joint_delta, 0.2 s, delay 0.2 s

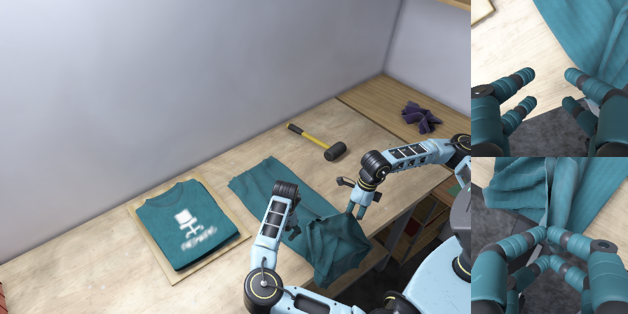R joints 95 40 -85 115 -81 86 -43, 402 -65 1044, 0 17 -98, 48 -86 -15, 0, tips 18 -9 129, 19 5 128, -19 5 128, -19 -5 128. L joints 94 41 -91 96 -86 91 -62, 496 162 1010, 0 -2 -100, -45 -89 1, 30, tips 19 23 131, 19 -23 131, -19 -23 131, -19 23 131. Torso joints 717. Base. Camera 1 625 2049, 61 -37 -71, -56 -83 -5

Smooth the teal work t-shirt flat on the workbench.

R504604516514530519558500t500519489i500475484m500474482r500526482 L481481516536506462466500t500500500i500501500m500500500r500500500 B500500500
